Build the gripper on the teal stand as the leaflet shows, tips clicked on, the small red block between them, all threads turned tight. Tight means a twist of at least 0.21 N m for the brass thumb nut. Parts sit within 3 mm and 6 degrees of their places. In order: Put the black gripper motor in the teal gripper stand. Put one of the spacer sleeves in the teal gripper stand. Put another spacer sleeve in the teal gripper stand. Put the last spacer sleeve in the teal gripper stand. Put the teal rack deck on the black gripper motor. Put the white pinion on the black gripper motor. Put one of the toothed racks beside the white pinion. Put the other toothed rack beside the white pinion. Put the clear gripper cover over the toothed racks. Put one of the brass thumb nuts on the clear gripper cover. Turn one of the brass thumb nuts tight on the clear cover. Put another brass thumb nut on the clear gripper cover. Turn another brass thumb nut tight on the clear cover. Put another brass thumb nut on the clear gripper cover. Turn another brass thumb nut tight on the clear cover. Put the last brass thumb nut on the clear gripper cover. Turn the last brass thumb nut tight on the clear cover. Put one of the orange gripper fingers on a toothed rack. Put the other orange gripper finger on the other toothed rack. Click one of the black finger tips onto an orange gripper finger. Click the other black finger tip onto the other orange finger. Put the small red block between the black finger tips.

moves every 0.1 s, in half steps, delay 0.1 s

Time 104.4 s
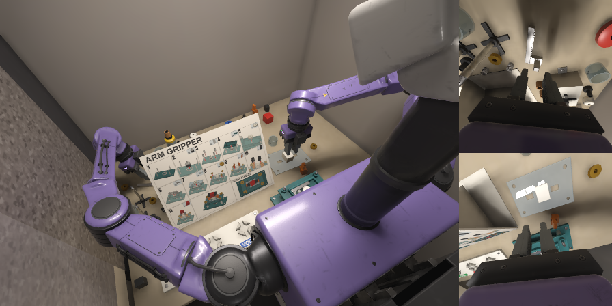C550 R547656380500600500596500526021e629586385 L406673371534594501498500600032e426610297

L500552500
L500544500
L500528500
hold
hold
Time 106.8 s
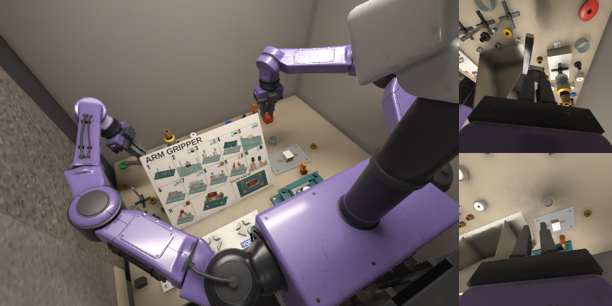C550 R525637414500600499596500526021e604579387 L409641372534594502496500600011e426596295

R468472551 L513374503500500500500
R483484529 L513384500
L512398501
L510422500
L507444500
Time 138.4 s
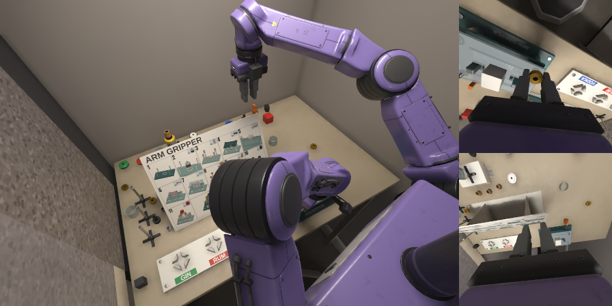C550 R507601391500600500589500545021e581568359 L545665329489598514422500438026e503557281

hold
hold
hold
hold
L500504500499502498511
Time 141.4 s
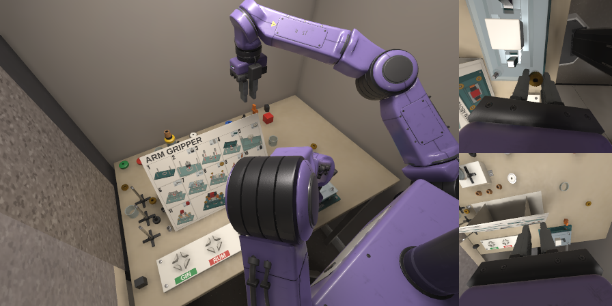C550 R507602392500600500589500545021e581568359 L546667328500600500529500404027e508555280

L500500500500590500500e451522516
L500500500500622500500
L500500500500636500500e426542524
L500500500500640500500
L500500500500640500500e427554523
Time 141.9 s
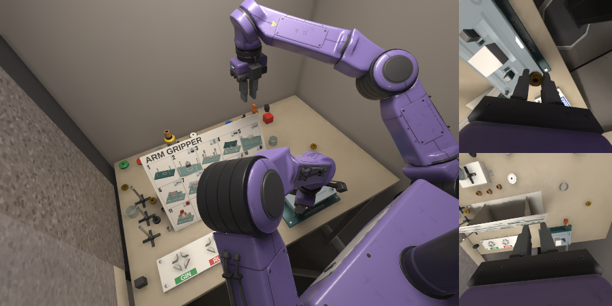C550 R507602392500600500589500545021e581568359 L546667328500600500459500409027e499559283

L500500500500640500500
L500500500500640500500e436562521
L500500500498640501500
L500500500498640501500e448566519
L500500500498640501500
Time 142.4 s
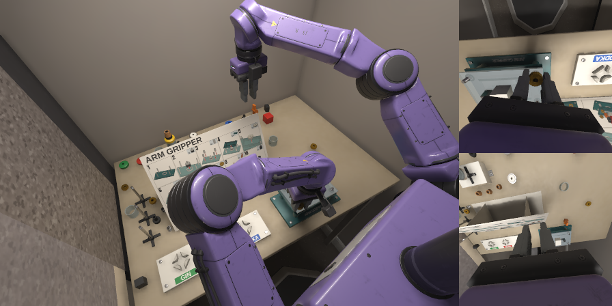C550 R507601392500600500589500545021e581568359 L546667328500600500401500489027e485571287

L500500500500640500500e458566513
L500500500500640500500e462566511
L500500500500640500500
L500498500500640500500e471566509
L500498500500640500500
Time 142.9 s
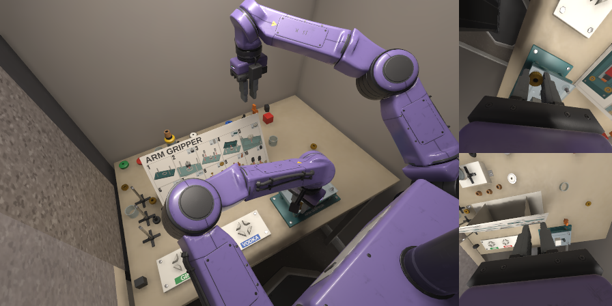C550 R507601392500600500589500545021e581568359 L546667328500600500440500580027e476585290

L500498500500640500500e480566507
L500498500500640500500
L500498500500640500500e485564505
L500498500500640500500e486562502
L500498500500640500500e493566504
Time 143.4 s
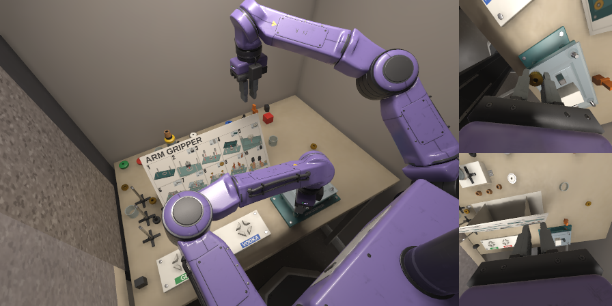C550 R507601392500600500589500545021e581568359 L546667328500600500538500592027e472598291

L500498500500640500500
L500498500500640500500e498562501
L500498500500640500500
L500498500500640500500e502562499
L500498500500640500500
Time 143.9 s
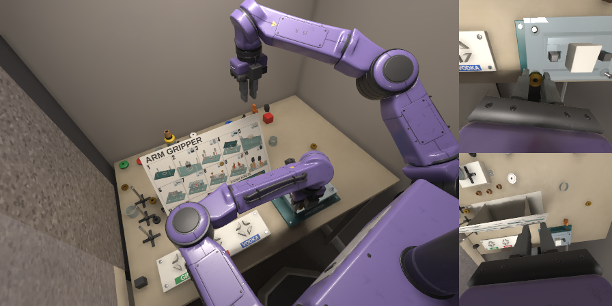C550 R507601392500600500589500545021e581568359 L546667328500600500599500515027e470612292

L500498500500640500500e505562496
L500498500500640500500
L500498500500640500500e512562495
L500498500500640500500
L500498500500640500500e516560494
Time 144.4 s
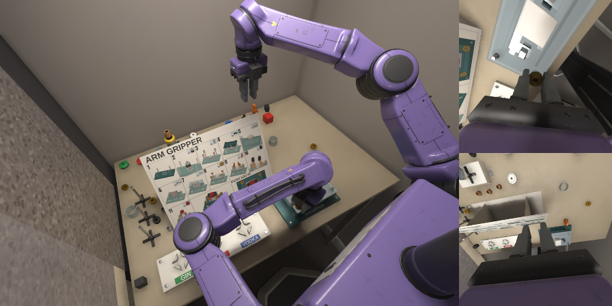C550 R507601392500600500589500545021e581568359 L546667328499600500563500423027e472624291

L500498500500632500500
L500498500500594500500
L500498500499550498500
hold
hold
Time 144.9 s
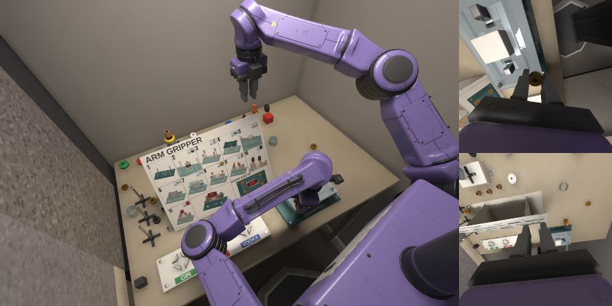C550 R507601392500600500589500545021e581568359 L546667328500600500497500400027e474633290

hold
L500498500500500500500
hold
hold
L500498500500500500511
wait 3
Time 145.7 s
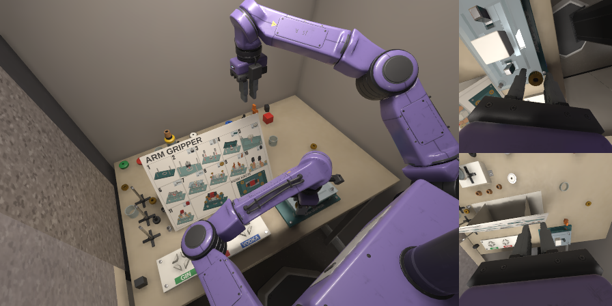C550 R507601392500600500589500545021e581568359 L546667329500600500496500400038e474634290

L502500499500476500500
L502500499500432500500e491478502
L500500500500392500500
L499500498500368500500e485450505
L500498500500362500500
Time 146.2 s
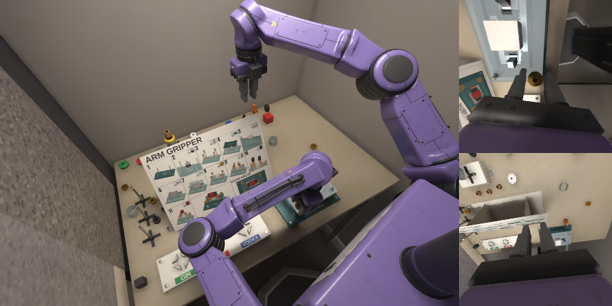C550 R507601392500600500589500545021e581568359 L546667328500600500536500407038e473630291

L500498500500360500500e484442503
L500498500500360500500
L500500500502360499500e491442502
L500500500502360499500e492446499
L500500500500360500500
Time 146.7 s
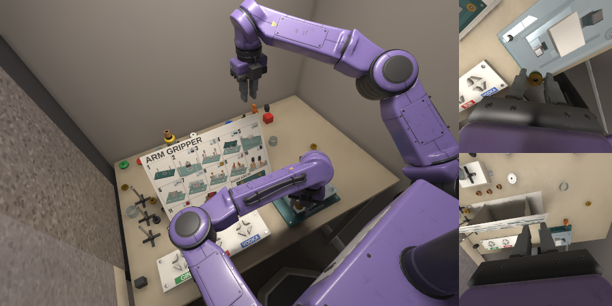C550 R507602392500600500589500545021e581568359 L546667328500600500599500483038e471617292

L500498500500360500500e501442502
L500498500500360500500
L500498500500358500500e504442499
L500500500500358500500
L500500500500360500500e511440498
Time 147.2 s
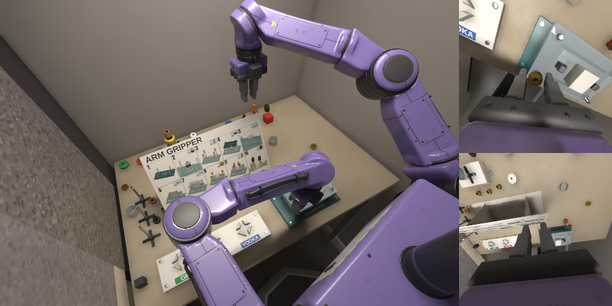C550 R507602392500600500589500545021e581568359 L546667328499600500564500577038e471605292

L500498500502360499500
L500498500502360499500e513442494
L500498500500360500500
L500500500499360498500e520442493
L500500500499360498500
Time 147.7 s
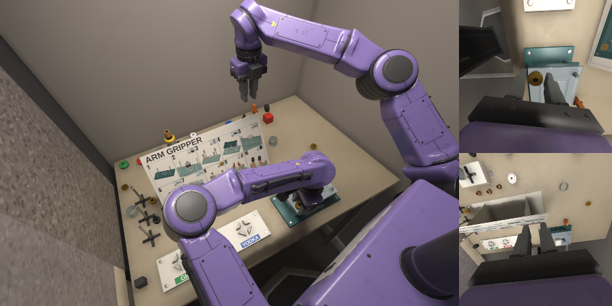C550 R507601392500600500589500545021e581568359 L546667328499600500467500594038e474591291

L500500500500360500500e526440491
L500498500500360500500
L500498500500360500500e534440487
L500500500502360499500
L500500500502360499500e542442485
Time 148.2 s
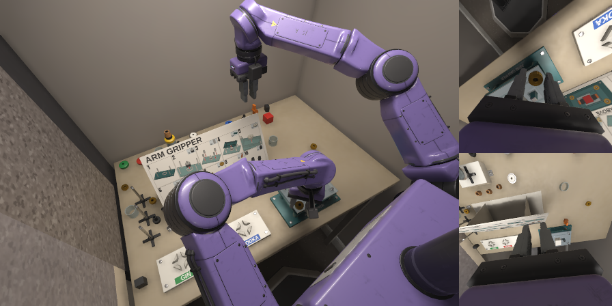C550 R507602392500600500589500545021e581568359 L546667328500600500402500520038e480578289

L500500500500360500500
L500498500500360500500e552444481
L500498500500360500500
L500498500502360499500e560448477
L500500500502360499500
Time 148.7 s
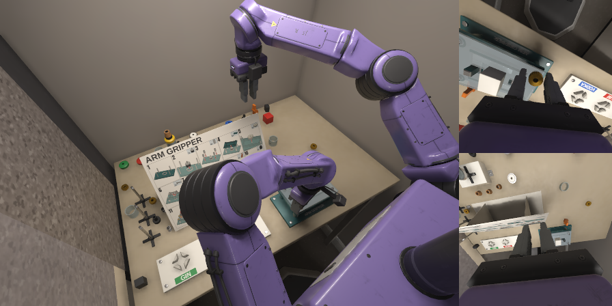C550 R507602392500600500589500545021e581568359 L546667328499600500433499426038e491565285

L499500498500360500500e565456478
L500500500500360500500
L498498501500384500500
L498500501502428499500
hold
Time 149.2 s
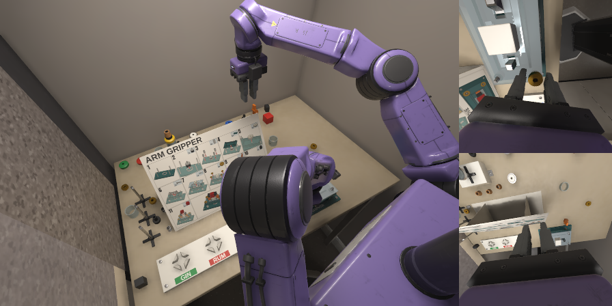C550 R507601392500600500589500545021e581568359 L546667328500600500523500403038e506556280

hold
L500500500500500500463
hold
hold
hold
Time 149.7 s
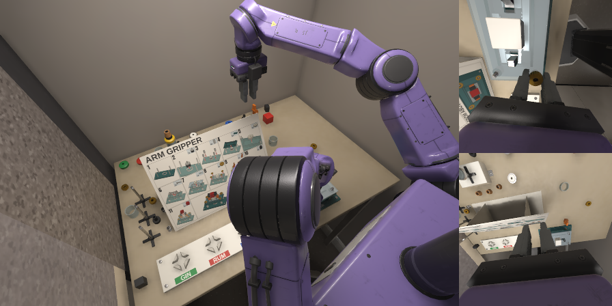C550 R507601392500600500589500545021e581568359 L545667328500600500530500405027e508555279

L500500500500524500500e481508506
L500500500500568500500
L500500500500608500500e439530521
L500498500500630500500
L500498500500636500500e429546525
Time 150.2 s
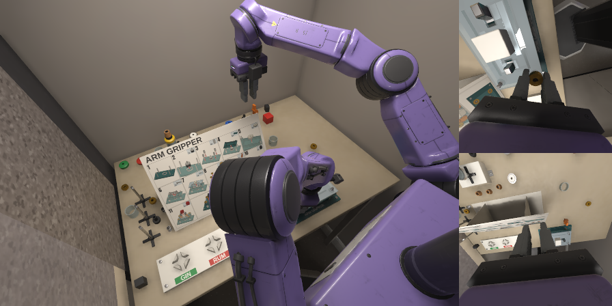C550 R507601392500600500589500545021e581568359 L545667328500600500490500401027e503557281

L502498499500638500500
L502498499500638500500e430556523
L502498499500638500500
L502498499500638500500e440562520
L502498499500640500500
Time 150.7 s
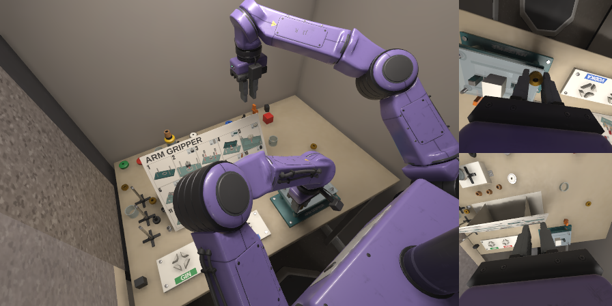C550 R507602392500600500589500545021e581568359 L546667329500600500410500457027e489567286

L502498499498640501500e451566516
L502498499498638501500
L499498498500638500500e461566513
L499498498500638500500e464566510
L499498498500640500500
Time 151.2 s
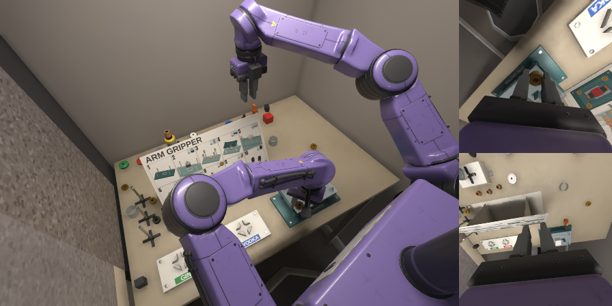C550 R507602392500600500589500545021e581568359 L546667329500600500416500555027e478581289

L499498498500640500500e477564510
L499498498500640500500e478566508
L499498498500638500500
L499498498500638500500e487562506
L500498500500638500500
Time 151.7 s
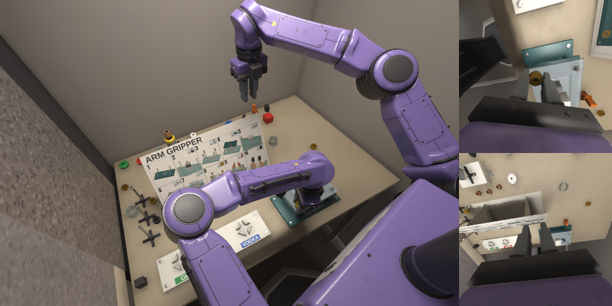C550 R507601392500600500589500545021e581568359 L546667328500600500504500600027e473594291

L500498500500638500500e490564504
L500498500500640500500
L500498500500640500500e492562499
L500498500500640500500
L500498500500638500500e499564498
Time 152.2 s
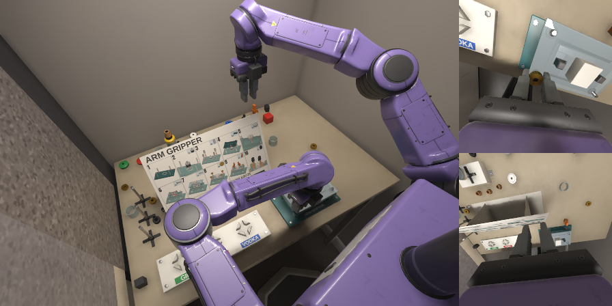C550 R507602392500600500589500545021e581568359 L546667328500600500587500549027e471607292

L500498500500638500500
L500498500500638500500e502564496
L500498500500640500500
L500498500500640500500e510560496
L500498500500640500500
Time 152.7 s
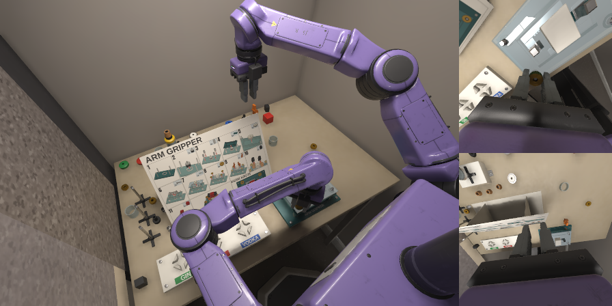C550 R507602392500600500589500545021e581568359 L546667328500600500587500451027e471620291

L500498500500640500500e513558494
L500498500500640500500
L500496500500614500500e516548494
L500496500500570500500
hold
